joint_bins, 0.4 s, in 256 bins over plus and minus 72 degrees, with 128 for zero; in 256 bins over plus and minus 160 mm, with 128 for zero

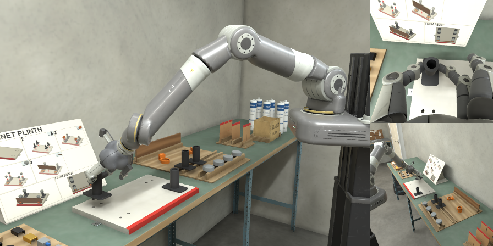R joints -33 64 -6 72 124 -40 31, 820 234 118, 64 -31 -70, -43 -90 1, 27, tips 0 -27 175, 30 94 177, 0 24 177, -30 94 176. Torso joints 918. Base. Camera 364 1284 535, 15 -97 -20, -99 -15 1

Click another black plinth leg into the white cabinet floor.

128 131 128 127 127 129 130 22 128 128 128 128 128 128 128 128 128 128 128 128 128 128 128 128
